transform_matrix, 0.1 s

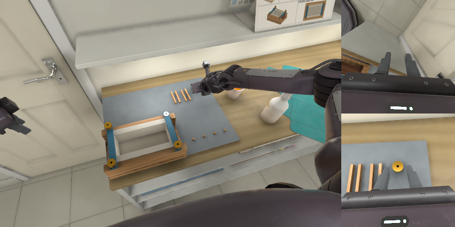R 677 -317 45, 67 4 -74, 7 -100 0, 38. L 527 360 200, 17 0 -99, 85 51 14, 32. Base. Head -16 54. Camera 127 -20 657, 56 -16 -81, -28 -96 0
right matrix: 0.743 0.068 0.666 0.677 0.053 -0.998 0.042 -0.317 0.667 0.004 -0.745 0.045; gripper: 0.038
left matrix: -0.499 0.850 0.167 0.527 0.862 0.507 -0.003 0.360 -0.087 0.142 -0.986 0.200; gripper: 0.032
base: 0.000 0.000 0.000
head: -0.280 0.939

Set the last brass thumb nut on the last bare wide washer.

right matrix: 0.741 0.067 0.668 0.688 0.048 -0.998 0.047 -0.315 0.670 -0.003 -0.743 0.033
left matrix: -0.499 0.850 0.167 0.528 0.862 0.507 -0.003 0.360 -0.087 0.142 -0.986 0.200
